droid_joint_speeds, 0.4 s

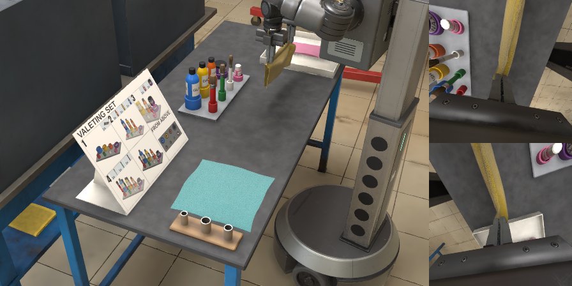R joints 106 11 -112 130 -65 0 110, 374 -99 196, 0 0 -100, 100 10 0, 2. L joints 105 10 -110 133 -67 0 125, 357 98 197, 0 -1 -100, -100 -9 0, 2. Torso joints 799. Base. Camera -452 1651 1110, 45 -66 -60, -82 -57 0

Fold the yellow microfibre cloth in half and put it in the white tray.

[0.00, 0.00, 0.00, 0.00, 0.00, 0.00, 0.00, 1.00, 0.00, 0.00, 0.00, 0.00, 0.00, 0.00, 0.00, 1.00, 0.000, 0.000, 0.000, 0.000]
